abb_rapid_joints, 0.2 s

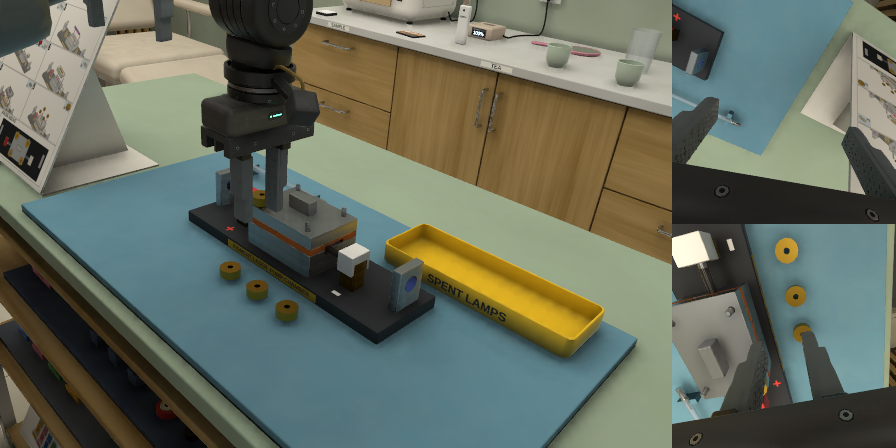R joints 111 27 -115 104 -71 15 90, 523 -214 963, 0 0 -100, -97 25 0, 32. L joints 121 -7 -128 54 -76 48 147, 626 69 1098, 0 0 -100, 0 100 0, 110. Torso joints 714. Camera 50 -554 1258, 78 40 -48, 49 -87 7
T_ROB_R: MoveAbsJ [111.1,27.0,-115.2,103.8,-70.9,14.8,89.8], vmax, fine, tool0;
T_ROB_R: g_MoveTo 31.5;
T_ROB_L: MoveAbsJ [120.7,-6.9,-127.7,53.9,-75.5,48.4,146.6], vmax, fine, tool0;
T_ROB_L: g_MoveTo 110.0;
Set_torso [713.5];

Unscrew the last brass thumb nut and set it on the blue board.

T_ROB_R: MoveAbsJ [112.1,23.4,-115.8,97.2,-71.0,18.2,118.0], vmax, fine, tool0;
